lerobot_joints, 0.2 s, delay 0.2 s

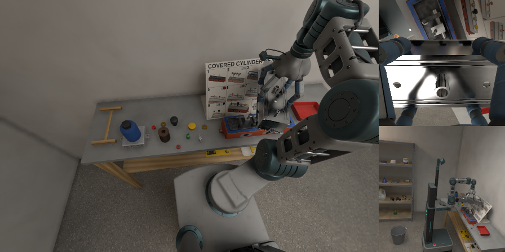R joints 70 -53 -13 104 12 88 42, 363 -250 280, 0 -1 -100, 33 -94 0, 119, tips 0 -69 157, 69 0 158, 0 69 158, -68 0 158. Torso joints 589. Base. Head -10 58. Camera 8 151 696, 52 -9 -85, -17 -99 0
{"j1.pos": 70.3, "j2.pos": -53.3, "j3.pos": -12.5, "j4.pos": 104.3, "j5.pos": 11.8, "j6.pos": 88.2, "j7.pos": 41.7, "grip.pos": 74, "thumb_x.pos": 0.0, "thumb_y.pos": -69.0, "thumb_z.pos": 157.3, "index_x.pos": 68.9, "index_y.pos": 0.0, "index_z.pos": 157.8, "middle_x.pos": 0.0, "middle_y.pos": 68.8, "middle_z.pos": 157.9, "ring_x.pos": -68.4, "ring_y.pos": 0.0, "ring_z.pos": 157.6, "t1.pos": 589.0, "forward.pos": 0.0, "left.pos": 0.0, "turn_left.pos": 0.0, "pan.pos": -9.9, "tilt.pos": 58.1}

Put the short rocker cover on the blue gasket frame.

{"j1.pos": 69.9, "j2.pos": -45.7, "j3.pos": -12.8, "j4.pos": 110.1, "j5.pos": 1.4, "j6.pos": 82.4, "j7.pos": 75.4, "grip.pos": 65, "thumb_x.pos": 0.0, "thumb_y.pos": -40.7, "thumb_z.pos": 154.7, "index_x.pos": 27.5, "index_y.pos": 0.0, "index_z.pos": 151.8, "middle_x.pos": -1.0, "middle_y.pos": 25.8, "middle_z.pos": 151.9, "ring_x.pos": -25.6, "ring_y.pos": 0.0, "ring_z.pos": 150.7, "t1.pos": 589.0, "forward.pos": 0.2, "left.pos": 0.0, "turn_left.pos": 0.0, "pan.pos": -9.9, "tilt.pos": 58.1}
